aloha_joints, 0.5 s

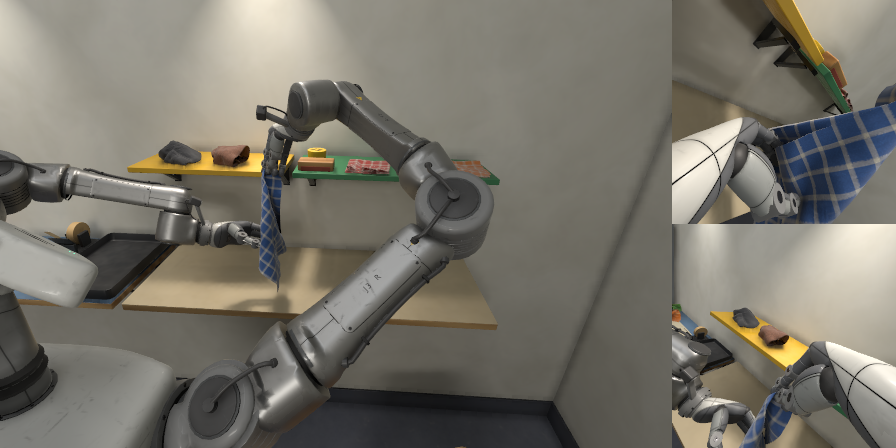R joints 123 80 -87 90 -61 60 -155, 588 -169 391, 10 33 -94, 92 32 21, 0, tips 19 54 132, 28 59 137, 6 47 131, -12 51 132. L joints 114 46 -101 99 -132 -5 -17, 575 -158 206, -33 -93 -17, -93 29 24, 47, tips 13 -19 134, 25 -82 136, 6 -83 136, -11 -83 131. Torso joints 525. Base. Camera -194 -364 622, 91 4 -42, 5 -100 2
[1.988, 0.805, -1.758, 1.735, -2.301, -0.091, -0.304, 0.46, 0.013, -0.019, 0.134, 0.025, -0.082, 0.136, 0.006, -0.083, 0.136, -0.011, -0.083, 0.131, 2.142, 1.393, -1.522, 1.576, -1.071, 1.041, -2.713, 0.00, 0.019, 0.054, 0.132, 0.028, 0.059, 0.137, 0.006, 0.047, 0.131, -0.012, 0.051, 0.132, 0.525, 0.000, 0.000, 0.000]

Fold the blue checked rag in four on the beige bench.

[1.864, 0.833, -1.601, 1.754, -2.378, -0.032, -0.475, 0.45, 0.014, -0.020, 0.134, 0.025, -0.082, 0.136, 0.006, -0.083, 0.136, -0.011, -0.083, 0.131, 2.142, 1.394, -1.522, 1.577, -1.071, 1.041, -2.712, 0.00, 0.022, 0.083, 0.116, 0.019, 0.033, 0.125, 0.005, 0.044, 0.129, -0.012, 0.051, 0.132, 0.525, 0.000, 0.000, 0.000]
